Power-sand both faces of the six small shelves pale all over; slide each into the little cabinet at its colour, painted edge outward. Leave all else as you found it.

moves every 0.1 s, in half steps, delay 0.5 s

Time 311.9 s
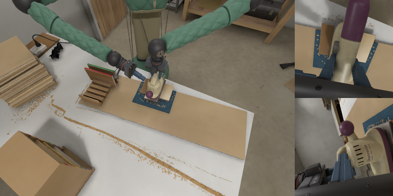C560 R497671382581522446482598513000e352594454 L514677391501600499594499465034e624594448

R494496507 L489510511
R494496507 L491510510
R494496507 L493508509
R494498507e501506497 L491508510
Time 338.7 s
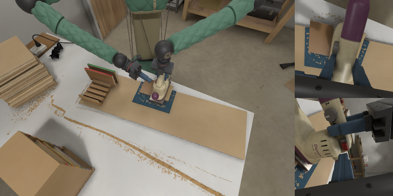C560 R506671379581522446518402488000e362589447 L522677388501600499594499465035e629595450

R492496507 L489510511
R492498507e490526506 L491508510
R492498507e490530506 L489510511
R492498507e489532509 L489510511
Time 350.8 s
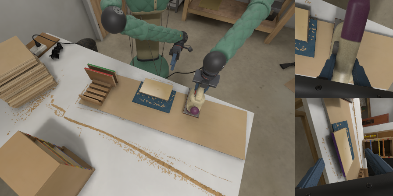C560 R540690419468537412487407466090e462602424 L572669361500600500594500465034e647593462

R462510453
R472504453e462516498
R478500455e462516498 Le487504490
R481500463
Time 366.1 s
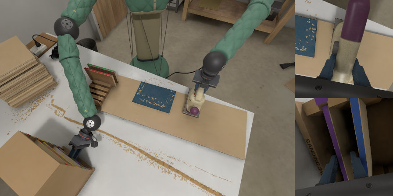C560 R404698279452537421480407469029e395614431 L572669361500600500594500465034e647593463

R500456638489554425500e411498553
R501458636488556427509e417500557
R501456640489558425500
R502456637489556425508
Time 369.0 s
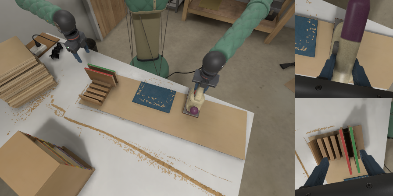C560 R412651409500600500534500594069e319600496 L571669361500600500594500465034e647593463

R516524498498502501475
R529548491
R540566486499500498470
R543576485
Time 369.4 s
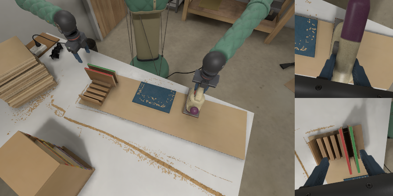C560 R412651409500600501534499594069e319600496 L571669361500600500594500465034e647593463

R538574487498500501496e532526450
R527566493
R516552498
R507548501
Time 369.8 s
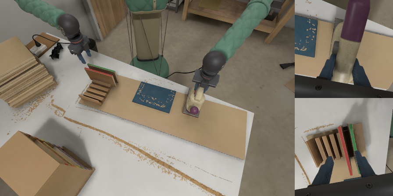C560 R416659407500600500535500594034e322604491 L572669361500600500594500465034e647594463

R503542503
R501526502
R501514502500500500497
R501504502
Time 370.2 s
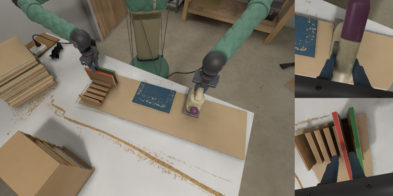C560 R423675404500600500535501594025e326608485 L571669361500600500594500465034e647594463

hold
R502496504500500500478
hold
hold
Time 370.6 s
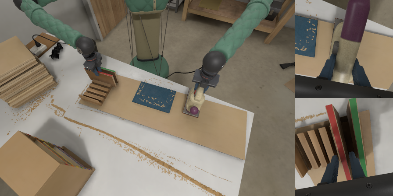C560 R423683404500600499535501594025e326611485 L571669361500600500594500465034e647594463

hold
hold
hold
R501476502
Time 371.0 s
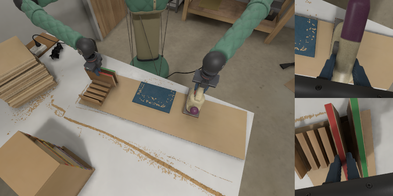C560 R424684404500600500535500594011e326611485 L571669361500600500594500465034e647594463

R501454502
R502428504
R506410504498500501500e506474487
R520408501493500503500
R540414499485500506500
R571432495472500511500
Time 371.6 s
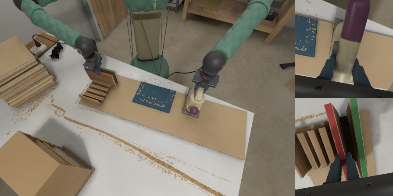C560 R423680404500600500535500594011e326610485 L571669361500600500594500465034e647594463

R601446489460500514500
R618466489455500516500e574500405
R619484491455500516500e585502401
R620506492453500517500e597518398
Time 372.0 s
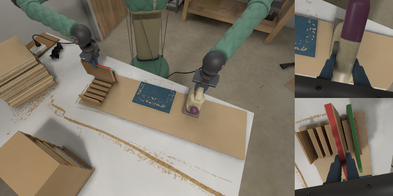C560 R427663404498600494535506594011e327604483 L571669361500600500594500465034e647594463

R622524492453500517500e611530395
R619536491453500517500e625540398
R620540492453498517500e631542404
R614544495457498515500e634542415
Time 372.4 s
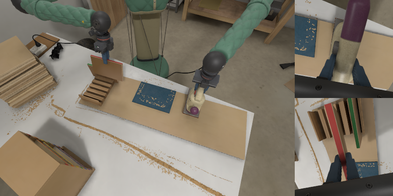C560 R450655401487592464532538587011e339603467 L572669361500600500594500465034e647594463

R611554496459500517500
R606564496465500514500
R601570498468500511500e636560452
R592576499471500509500e629554463
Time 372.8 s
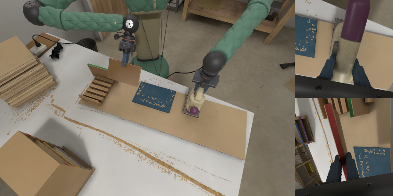C560 R475662398476573435526569568011e363609446 L572669361500600500594500465034e647593463

R590580498474500511500
R581576497478500509500
R566568499481500508500
R542558502487500505500
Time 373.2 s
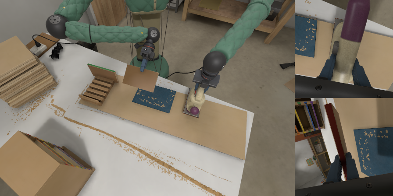C560 R498675397470550419518587547011e392620433 L572669361500600500594500465034e647593463

R519546503493500503500e539530501
R503530501
R497516499500500500522
R496506500
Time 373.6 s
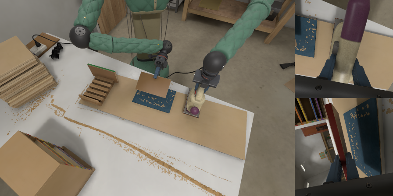C560 R516692396467534412512594531011e416631428 L572669361500600500594500465034e647593463

R497500499500500500540
R497498499498500501531
R497496499498500501538
R497496499
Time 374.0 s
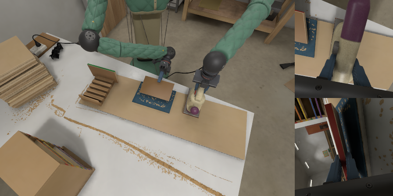C560 R519699396467530411511595528011e421635429 L572669361500600500594500465034e647593463

hold
R502494516
R507492534
R511486549502500499500e524492495
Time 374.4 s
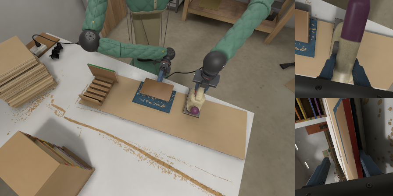C560 R519700395467530411511595528085e421636429 L572669361500600500594500465034e647593463

R508482557504500498500e552428475
R501472562506500498500e574372464
R488458572507500497500e570356470
R477448581509500496500e553366481
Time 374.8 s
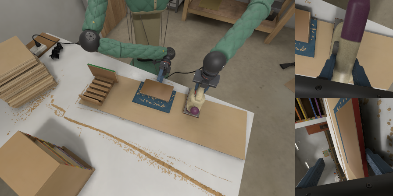C560 R519699398467530411511595528089e422636429 L572669361500600500594500465034e647593463

R469444584512502497500e535388490
R470446579512502497500e522412495
R477454570511502495500e515432500 Le487506488
R482466551507502497500e512456502
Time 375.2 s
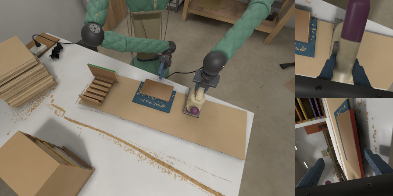C560 R521696409468533411512594531089e431622424 L572669361500600500594500465034e647593463

R489476532506502498500e505476502
R494486517e498492501
Re498500501
hold
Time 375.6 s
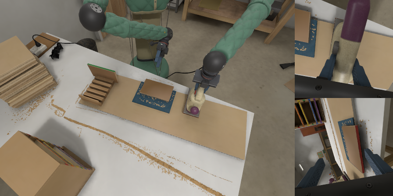C560 R515684427469541414514591538089e440594422 L572669361500600500594500465034e647593463

hold
hold
hold
R497498503
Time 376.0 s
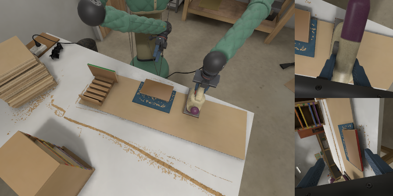C560 R514681431469543415515590541089e440590422 L572669361500600500594500465034e647593463

R494498502
hold
R496498502
hold
hold
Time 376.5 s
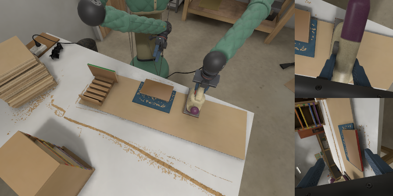C560 R514681431469543415515590541089e440590422 L572669361500600500594500465034e647593463

R495494493498494501495 L490486506
R490490476496482500470 L481486512
R479482444491460499500e454420508 L463486521
R472474414487440499460e422386516 L447486530
R469468398485426500471e404374528 L430486539
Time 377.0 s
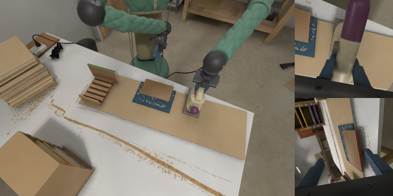C560 R513681431469543415515590541089e440590422 L572669361500600500594500465034e647593463

R471470395485420500471e388388537 L419490546
R483472405487424499500e375432538 L421488545500502500500
R495478413490430497500e355486537 L427488543
R507482417492434497493e346530536 L427490543
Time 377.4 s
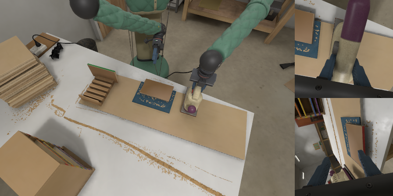C560 R510678419492538408505593538043e431575424 L565669365500600500594500465034e645592462

R519484419491434495500e346576536 L424492542500502500500
R525488423494436496495e359608536 L428494542
R528492435495448498500e390624527 L441500535
R534492450497464497500e432620514 L457506526
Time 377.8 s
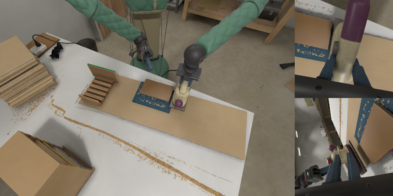C560 R507673398543529414488596526014e405559432 L549669374500600500594500465034e642592459

R540494465e480600499 L475514519500502500500
R544496480499494498500e511572489 L492522512
R541494490e518550486 L500522506
R529490491e517538489 L503510501
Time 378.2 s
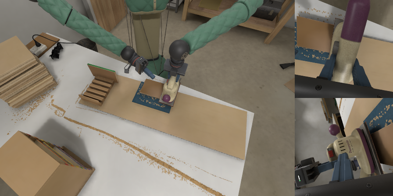C560 R512671382576524439481597515000e377576439 L534671382500600500594500465034e636593455

Re511530491 L501508502e483516490
R504498494 L499510503e485516491
R501498480 L499510503e485510491
R498500475
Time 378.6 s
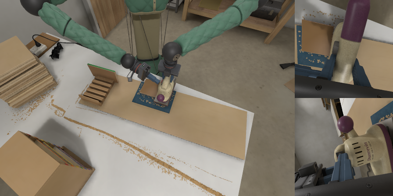C560 R520671376581523445481597513000e375588439 L530676384500600499593500464034e634596453

hold
R498498494
R480498504
R468498511
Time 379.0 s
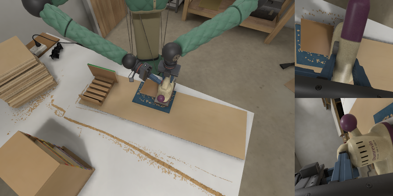C560 R520671375581522446481597512000e374590439 L530677384500600499594499465035e634596453

R477498512
hold
hold
hold
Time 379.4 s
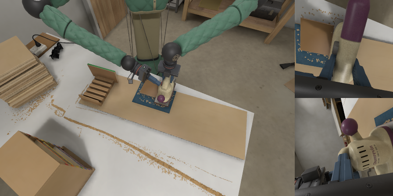C560 R518671373581522446481597512000e372592440 L530677383501600499594499465035e633596453

hold
hold
hold
hold
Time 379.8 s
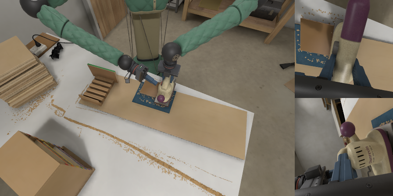C560 R514671374581522445482597513000e369592442 L530677383501600499593499464035e634596453

hold
hold
R501496502
hold
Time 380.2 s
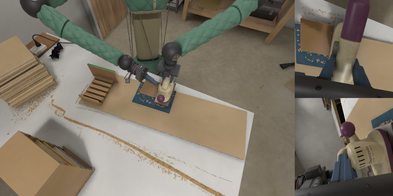C560 R515671374581522445482597513000e369592442 L530677383501600499593499464035e634596453

hold
hold
hold
hold
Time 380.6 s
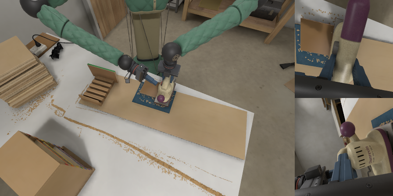C560 R514671374581522445482597513000e369592442 L530677383501600499593499464035e634596453

hold
hold
hold
hold
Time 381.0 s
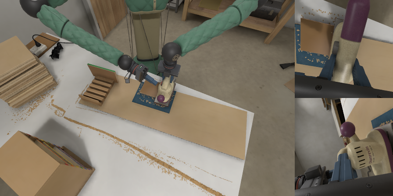C560 R514671374581522445482597513000e369592442 L530677383501600499593499464035e634596453

hold
hold
hold
hold
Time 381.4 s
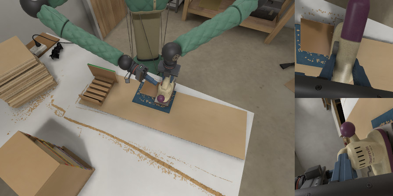C560 R514671374581522445482597513000e369592442 L530677383501600499593499464035e634596453

hold
hold
hold
hold
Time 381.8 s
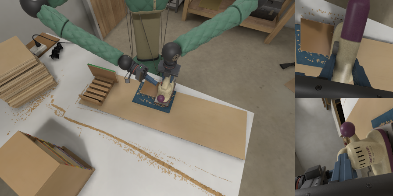C560 R514671374581522445482597513000e369592442 L530677383501600499593499464035e634596453

hold
R505496502
hold
hold
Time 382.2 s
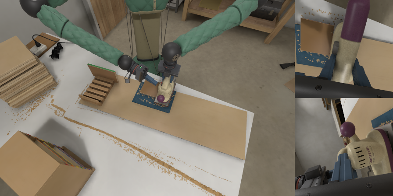C560 R514671374581522445482597513000e369592442 L530677383501600499593499464035e634596453

hold
hold
hold
hold
